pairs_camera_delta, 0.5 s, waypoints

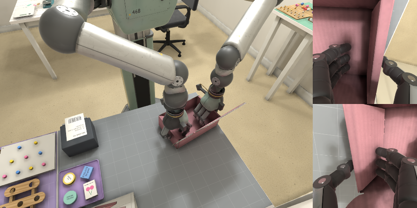R 74 117 727, 7 61 79, 85 -46 27, 38, tips 0 -27 145, 23 28 146, 0 28 146, -23 28 146. L 228 56 815, -1 65 76, 87 -37 33, 54, tips 0 36 145, 23 -34 147, 0 -36 147, -23 -37 147. Base. Camera 686, -2 -64 -77

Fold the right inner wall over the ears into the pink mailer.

R: position x=-6 y=+13 z=+7 rotation rx=-2.5 ry=-2.7 rz=+2.2 grip=-21 thumb thumb_x=+0 thumb_y=+6 thumb_z=-1 index index_x=+0 index_y=-4 index_z=+0 middle middle_x=+0 middle_y=-4 middle_z=+0 ring ring_x=+0 ring_y=-4 ring_z=+0 | L: position x=+0 y=+8 z=+12 rotation rx=+1.3 ry=+1.0 rz=-1.4 grip=+6 thumb thumb_x=+0 thumb_y=+0 thumb_z=+0 index index_x=+0 index_y=-7 index_z=+2 middle middle_x=+0 middle_y=-5 middle_z=+1 ring ring_x=+0 ring_y=-1 ring_z=+1 | base forward=+0 left=+0 turn_left=+0.0
